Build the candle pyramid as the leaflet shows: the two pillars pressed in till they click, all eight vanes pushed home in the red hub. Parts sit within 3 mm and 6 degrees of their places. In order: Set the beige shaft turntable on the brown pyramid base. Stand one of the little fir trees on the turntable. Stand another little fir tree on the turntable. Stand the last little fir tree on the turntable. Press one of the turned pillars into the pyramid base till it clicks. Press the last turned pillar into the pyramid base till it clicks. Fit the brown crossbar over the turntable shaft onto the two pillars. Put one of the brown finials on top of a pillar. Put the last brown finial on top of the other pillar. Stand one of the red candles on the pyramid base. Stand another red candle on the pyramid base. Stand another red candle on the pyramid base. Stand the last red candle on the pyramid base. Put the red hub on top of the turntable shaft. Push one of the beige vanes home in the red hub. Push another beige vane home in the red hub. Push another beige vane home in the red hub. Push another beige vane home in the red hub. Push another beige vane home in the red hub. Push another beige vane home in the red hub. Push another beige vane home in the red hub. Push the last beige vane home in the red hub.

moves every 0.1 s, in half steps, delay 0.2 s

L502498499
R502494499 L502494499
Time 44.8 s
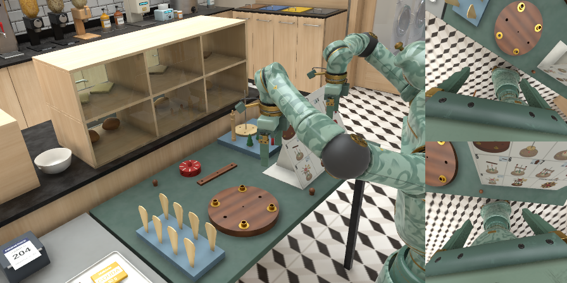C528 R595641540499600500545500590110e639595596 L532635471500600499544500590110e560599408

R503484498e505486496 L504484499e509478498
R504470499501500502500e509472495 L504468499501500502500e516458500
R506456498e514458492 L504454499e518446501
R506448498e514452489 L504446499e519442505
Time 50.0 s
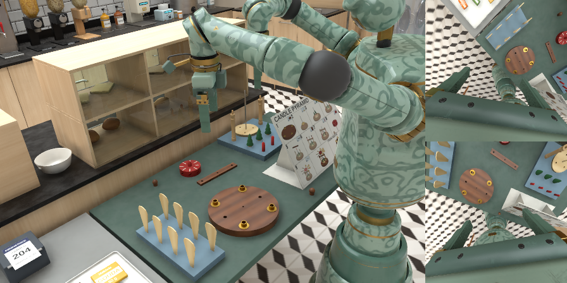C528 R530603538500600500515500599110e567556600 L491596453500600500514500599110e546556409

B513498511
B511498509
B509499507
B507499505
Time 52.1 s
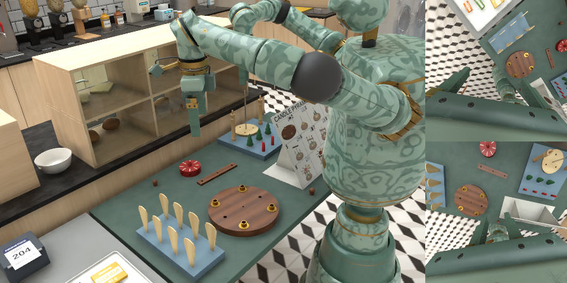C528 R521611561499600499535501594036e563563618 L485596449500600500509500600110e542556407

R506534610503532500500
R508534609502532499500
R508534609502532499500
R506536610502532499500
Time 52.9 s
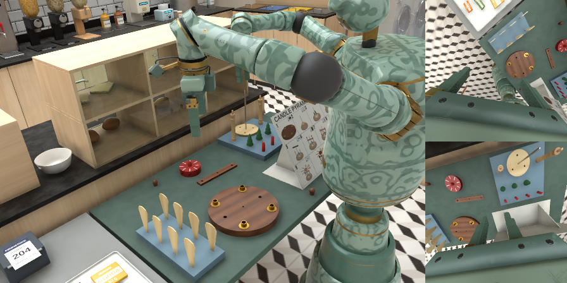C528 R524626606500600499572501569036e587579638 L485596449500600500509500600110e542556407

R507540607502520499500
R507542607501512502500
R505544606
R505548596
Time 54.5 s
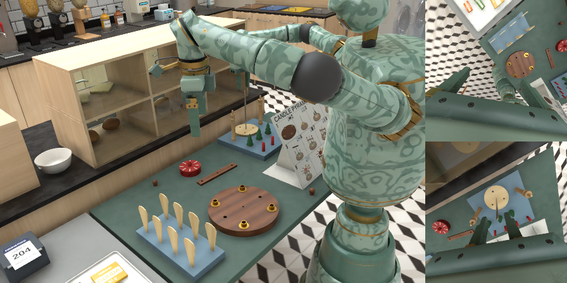C528 R527651651500600500585500553036e598591642 L485596449500600500509500600110e542556407

R502538499
R500530500
R502516499
hold
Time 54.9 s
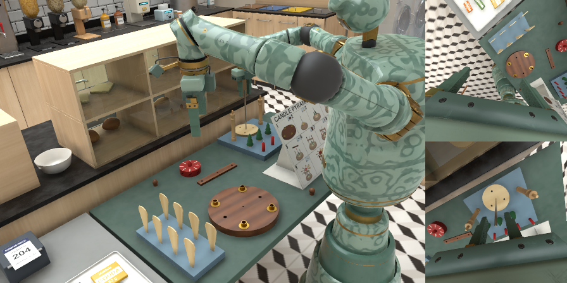C528 R528660651500600499585501553036e598593643 L485596449500600500509500600110e542556407

R502500499
hold
R500500500500500500464
hold
hold
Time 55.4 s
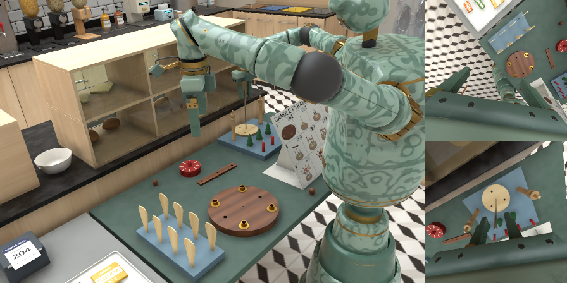C528 R529661651500600499585501553036e598593643 L485596449500600500509500600110e542556407

hold
hold
hold
R500482500
R500464500
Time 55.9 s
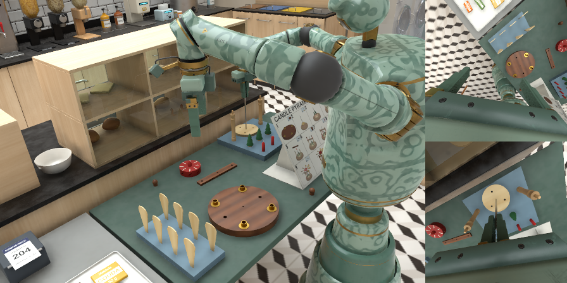C528 R528661651500600499585501553005e598593643 L485596449500600500509500600110e542556407

R500444500
R502428499e507482499
R505414493500502500500e508478501 Le500496500
R508406484
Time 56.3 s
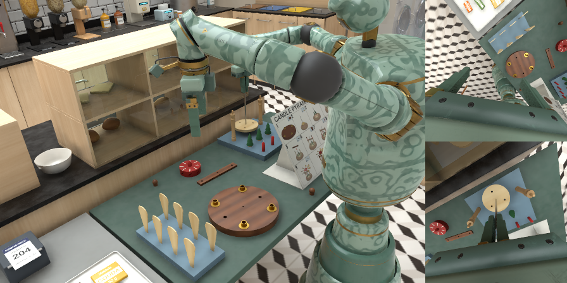C528 R528653651500600499585501553005e599592643 L485596449500600500509500600110e542556407

R517406466500502500500
R521408450500504500500
R528418432500504500500
R529432418500504500500
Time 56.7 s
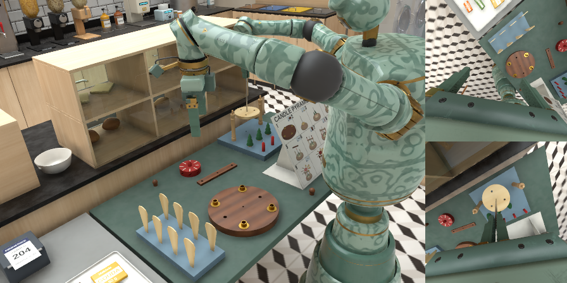C528 R531634646500600499586501551005e601588643 L485596449500600500509500600110e542556407

R528446406
R523458397499502498500
R518470391499504498500
R514480389
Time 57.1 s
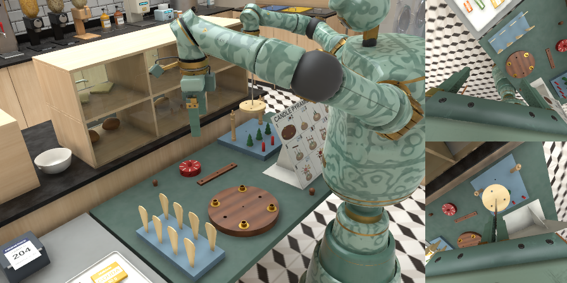C528 R536621629499600500587501549005e603587643 L485596449500600500509500600110e542556407

R508488388498504501500e473470491
R504494387e460462486
R497498387499504498500e445466482
R494504387e433468477
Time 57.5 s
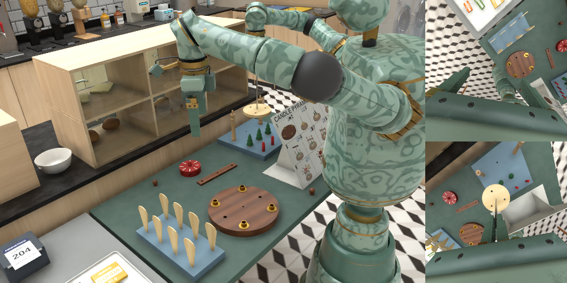C528 R538618606499600500588501547005e599582642 L485596449500600500509500600110e542556407

R488510386499502498500
R484512387498502501500
R480516388498504501500
R478520389497504500500
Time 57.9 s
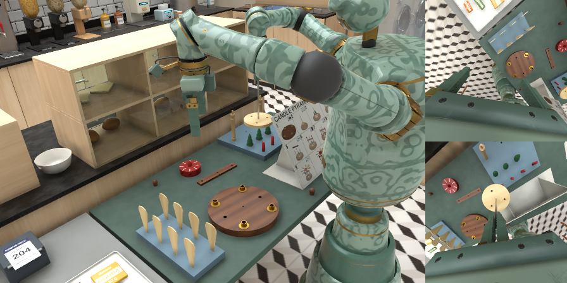C528 R536619584500600500589500545005e586575637 L485596449500600500509500600110e542556408

R475524392
R472526394497502500500
R469530394498504501500
R468532395
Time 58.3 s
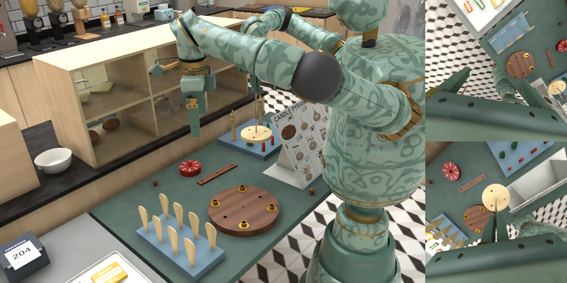C528 R531623562500600500590500543005e567572626 L485596449500600500509500600110e542556408

R465534395498504501500
R463536399
R463542402498504501500
R462544405
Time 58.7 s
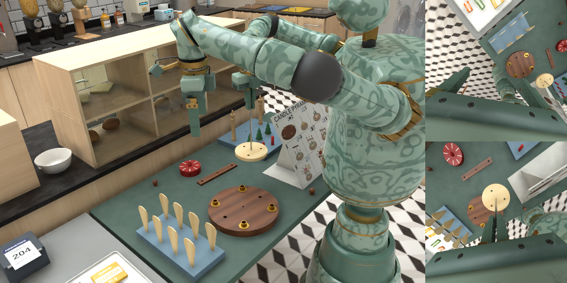C528 R523629541500600500592500540005e550573610 L485596449500600500509500600110e542556408

R463550406500504500500
R465554408
R469560417498502501500
R479560429
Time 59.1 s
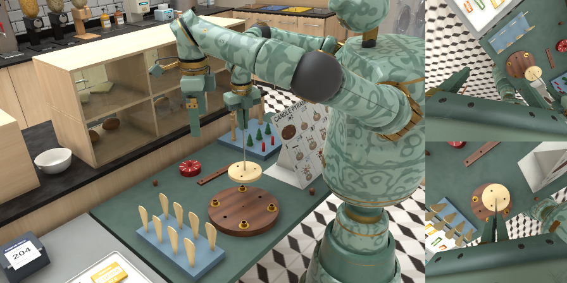C528 R514640519500600501593499538005e537579586 L485596449500600500509500600110e542556408

R491552451
R501538469
R503522485
hold
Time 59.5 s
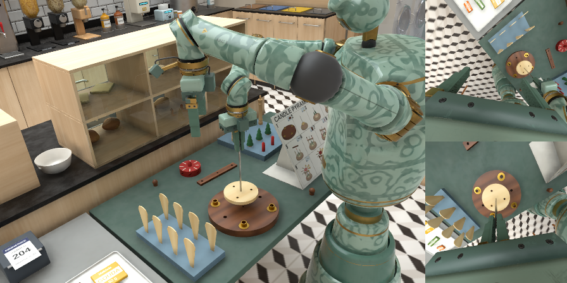C528 R511650509500600500593500538005e533585577 L485596449500600500509500600110e542556407

hold
hold
R504504502497502500500
R507508502496502498500
R504512502
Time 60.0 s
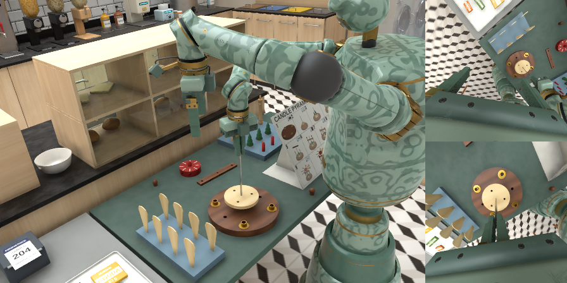C528 R511652508500600500593501538005e533587575 L485596449500600500509500600110e542556407

R501512502
R500518500
R502520499
R503522500
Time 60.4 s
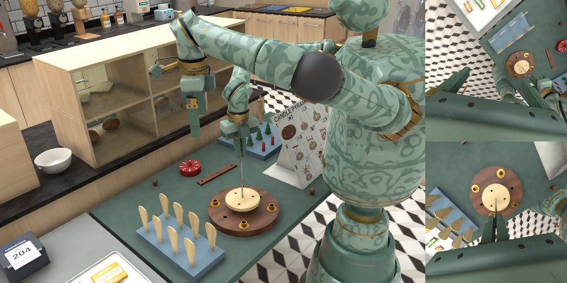C528 R511656508500600498593500537005e533590576 L485596449500600500509500600110e542556407

R503520500
R502512499
hold
R500500500
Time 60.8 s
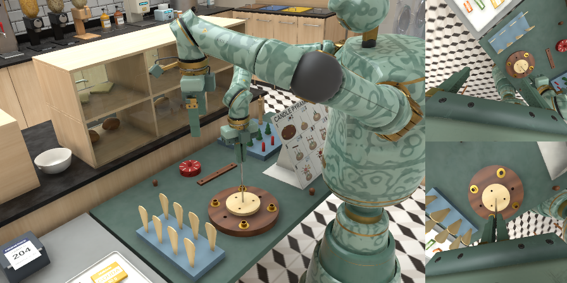C528 R512660508500600498593500537005e533592576 L485596449500600500509500600110e542556407

hold
R501500502498500501527
hold
R500500500500500500500
hold
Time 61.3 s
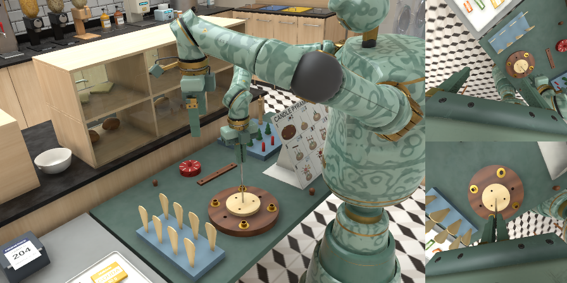C528 R512660508500600498593500537007e533592576 L485596449500600500509500600110e542556407

hold
hold
R500486500500500500516
R500470500
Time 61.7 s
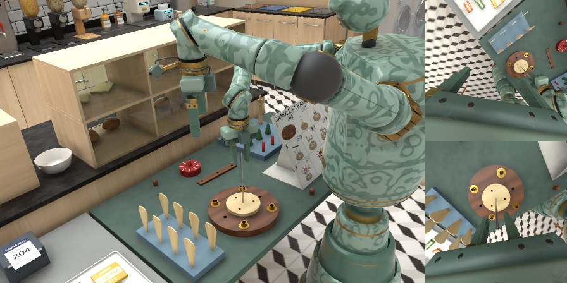C528 R511660508501600498593500537032e533592576 L485596449500600500509500600110e542556407

R500454500
R502444503
R502452516
R506466533
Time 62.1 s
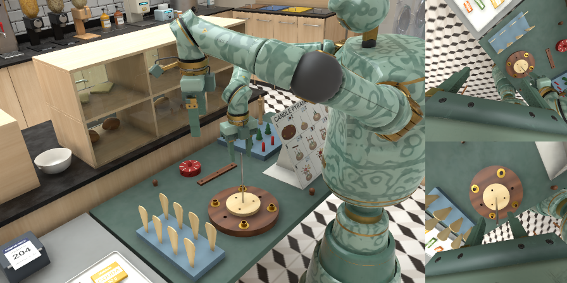C528 R511653508500600498593500537048e533587576 L485596449500600500509500600110e542556407

R510486564
R513502590502502499500
R514516607506512498500
R516526610511522494500
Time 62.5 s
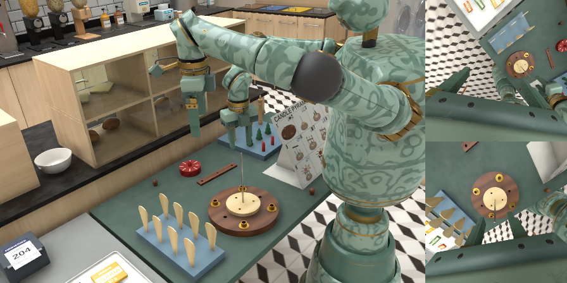C528 R512647515500600498593501537048e535584583 L485596449500600500509500600110e542556407

R517532612515528493500
R517534612518530493500
R517534612516530495500
R517536612516532495500
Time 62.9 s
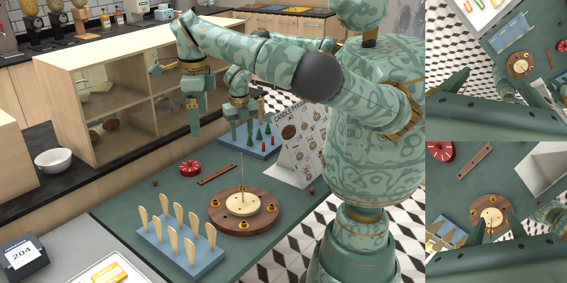C528 R516652537503600503597496524048e541585600 L485596449500600500509500600110e542556407

R517538612517532496500
R518540609519530498500
R517542607519528498500
R518542609519530498500
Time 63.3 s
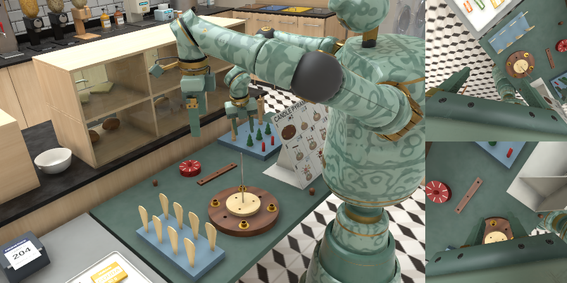C528 R520660560509599513600491501048e549586613 L485596449500600500509500600110e542556407

R518542606520530499500
R518546606521530501500
R517548604521528501500
R516550603520528502500
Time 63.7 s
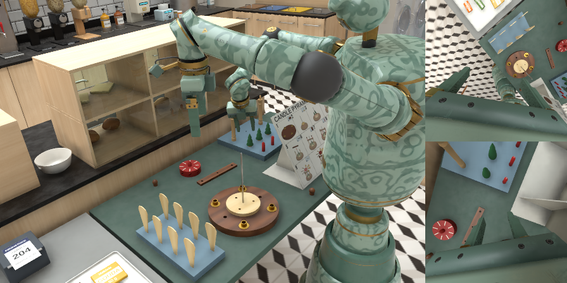C528 R523668582514596523597491479048e556589622 L485596449500600500509500600110e542556407

R517552594518526503500
R515550583518522503500
R511544558514516502500
R506534533507508502500
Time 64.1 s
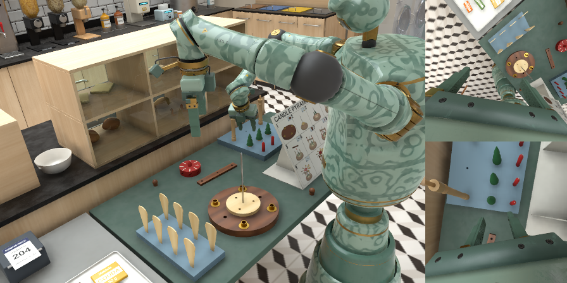C528 R527679603519593532591496459048e563594627 L485596449500600500509500600110e542556407

R504520515
hold
hold
hold
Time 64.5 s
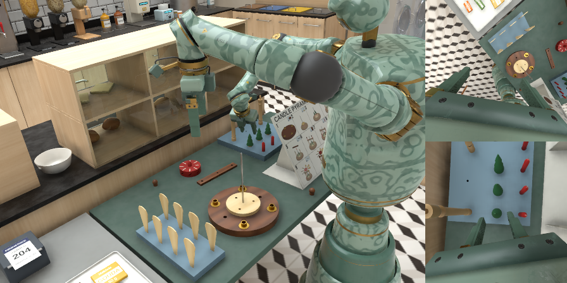C528 R529687612520591536588499452048e564597629 L485596449500600500509500600110e542556407

hold
hold
R500508503
R499520506
R502532506
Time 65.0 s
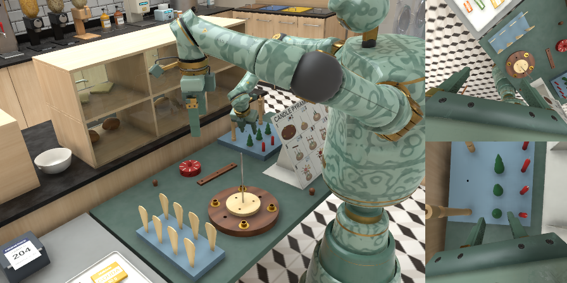C528 R529687612520591536588500452048e564597629 L485596449500600500509500600110e542556407

R503538507
R506540508
R506540508
R505534506
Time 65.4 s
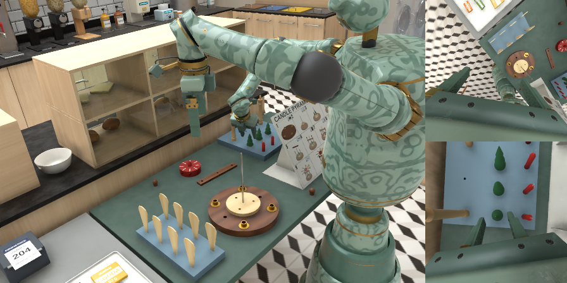C528 R529694613520591536588500452048e564601628 L485596449500600500509500600110e542556407

R504526505
R502514503
hold
hold
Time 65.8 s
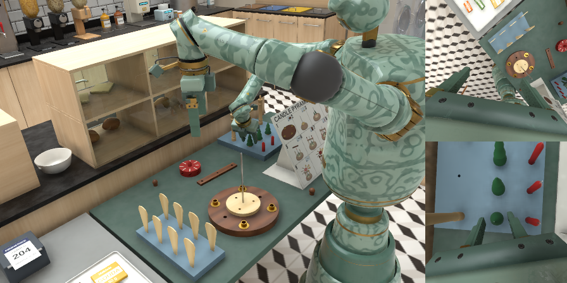C528 R530700615520591536588500452048e563605627 L485596449500600500509500600110e542556407

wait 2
R501500502502502499460
R501500502502502499460
R502500499500500500467
hold
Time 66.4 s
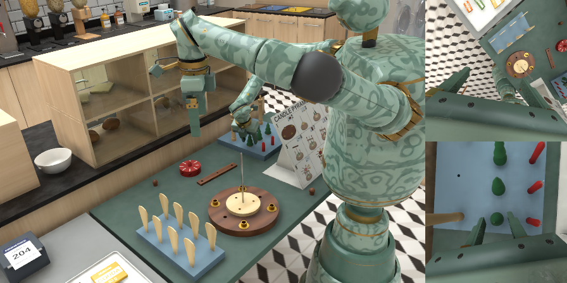C528 R530700615521591537587500451023e563605627 L485596449500600500509500600110e542556407

hold
hold
R500488500
R501474502
R503460500
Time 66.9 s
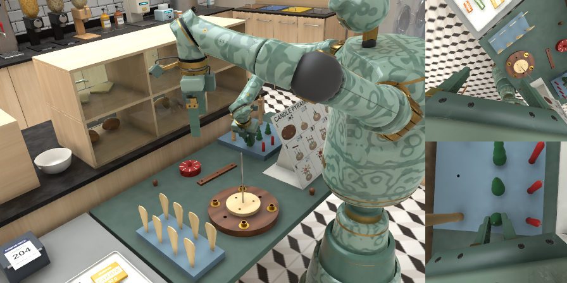C528 R530700615521591537588500452024e563605627 L485596449500600500509500600110e542556407

R502452496500502500500
R496452483500510500500
R493454462498520501500
R485462430497528502500
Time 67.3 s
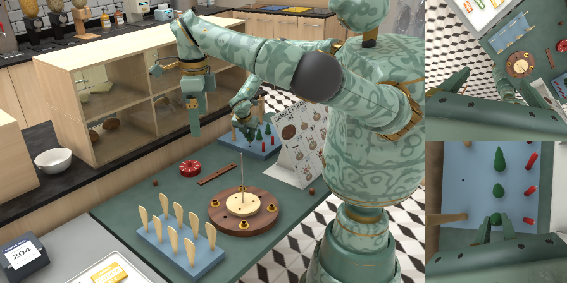C528 R530693614520591536588500452024e565601629 L485596449500600500509500600110e542556407

R481470405497534505500
R477478391497538505500
R476484386495540504500
R476490383496540501500
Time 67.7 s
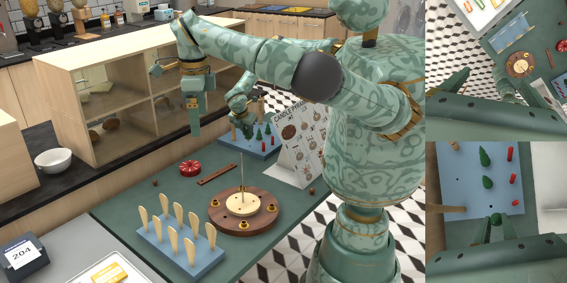C528 R526685599525592530575501434024e557599623 L485596449500600500509500600110e542556408

R476492383497538502500
R476494383497538502500
R476496383496540501500
R474500385497540500500
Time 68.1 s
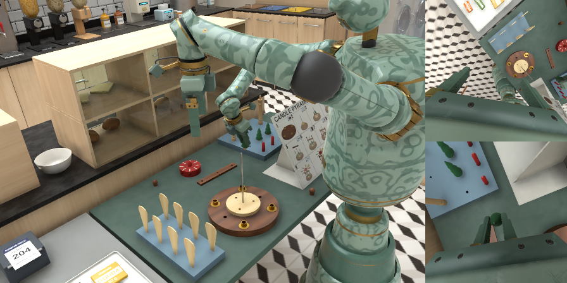C528 R521683578530593522556501417024e549603614 L485596449500600500509500600110e542556408

R474502385499538498500
R474504385499538498500
R474504385499540498500
R476508386499540498500
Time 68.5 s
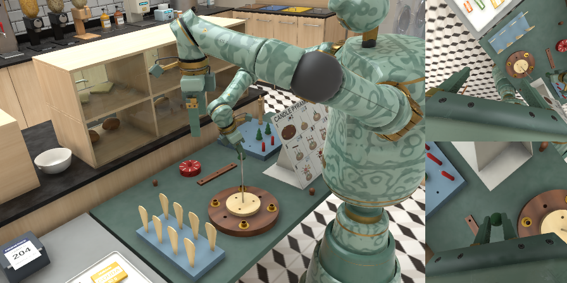C528 R516683554535593511531500405024e541608599 L485596449500600500509500600110e542556408

R474514388500538497500
R476520396502536496500
R479526407502532496500
R485528433499522498500
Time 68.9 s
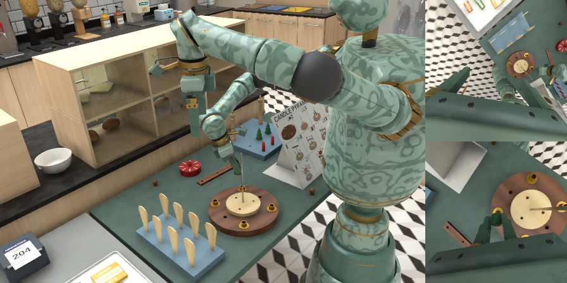C528 R509685527540592500500500400024e535616574 L485596449500600500509500600110e542556408

R490530462500512500500
R494520487500506503500
hold
hold
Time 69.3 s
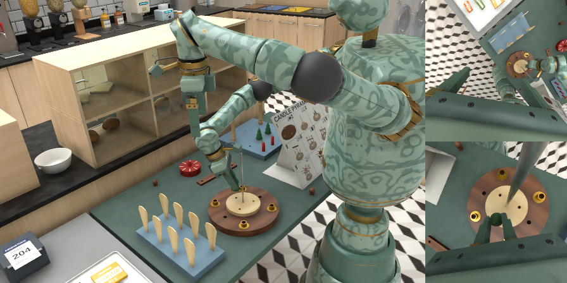C528 R506690515542591495486501401024e536619563 L485596449500600500509500600110e542556407

R501500502500500500500
hold
R504506502
R505510503500500503500
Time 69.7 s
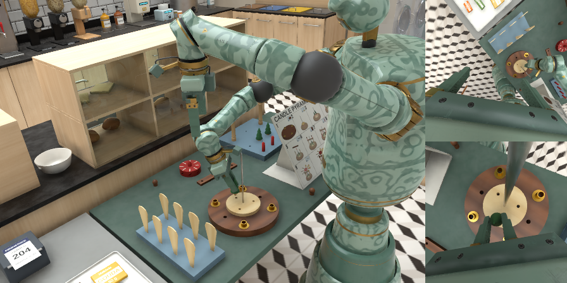C528 R506691515541591494485500401024e536620563 L485596449500600500509500600110e542556407

R504514502
R501514502
R501518502
R500520500
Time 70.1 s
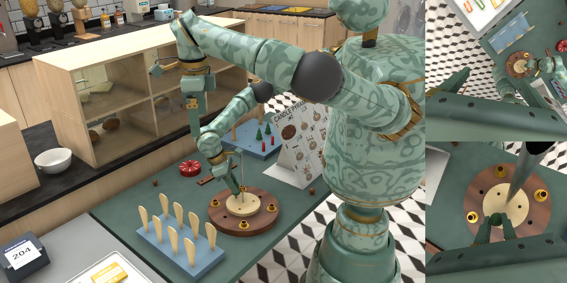C528 R507694516540592494485500401024e536621564 L485596449500600500509500600110e542556407

R500514500
hold
R503500500
hold
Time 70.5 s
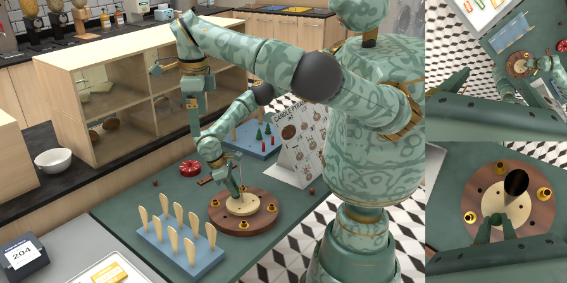C528 R506697516540592494485500401024e537623562 L485596449500600500509500600110e542556407

hold
hold
R500498500500498500512
hold
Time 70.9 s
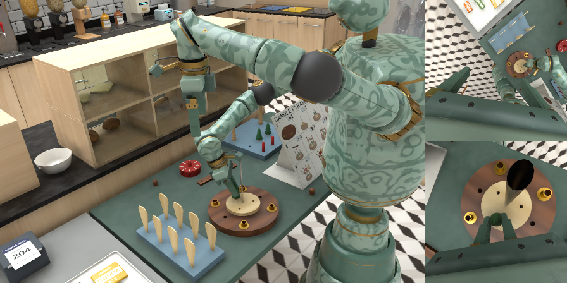C528 R507697516539592494485500401024e537623563 L485596449500600500509500600110e542556407

hold
hold
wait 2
R498490501500500500512
R496480501
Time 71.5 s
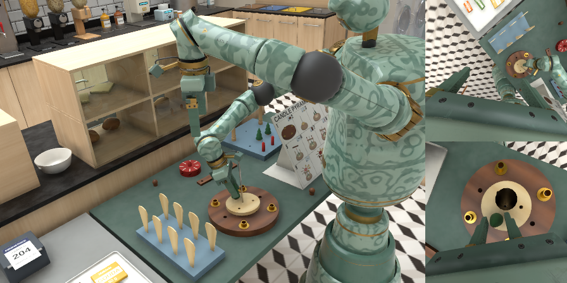C528 R507697516540592494486500401036e537623562 L485596449500600500509500600110e542556407

R491466502
R491458502
R491448502
R491444505e492476512
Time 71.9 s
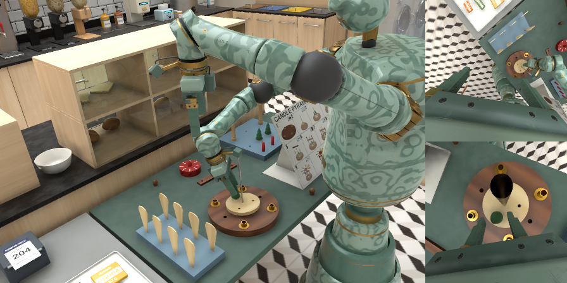C528 R505690516539592494486500401048e536619564 L485596449500600500509500600110e542556407

R494448518502502499500
R502456537502504499500
R513466564500508500500
R522474588499508498500
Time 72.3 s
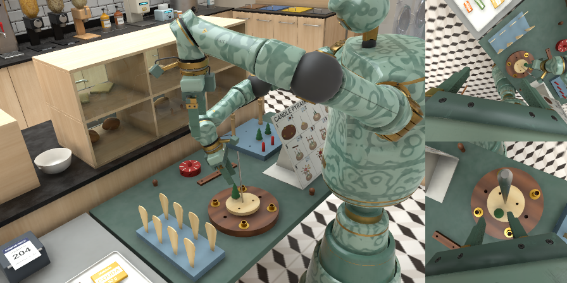C528 R504681518540592495485501401048e534615566 L485596449500600500509500600110e542556407

R527482604499508498500
R531488606499510498500
R532492607502510499500
R532496605502508499500
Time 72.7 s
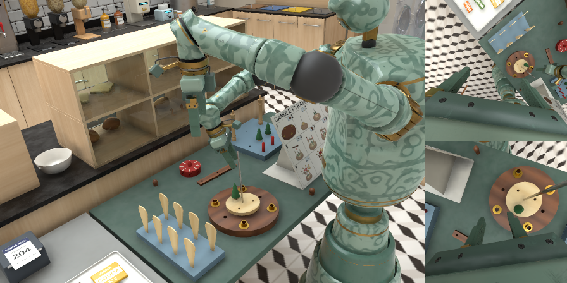C528 R509676539539592491478500403048e539612593 L485596449500600500509500600110e542556407

R531498606500508497500
R532500607499510498500
R534502606499510498500
R534502606502510499500
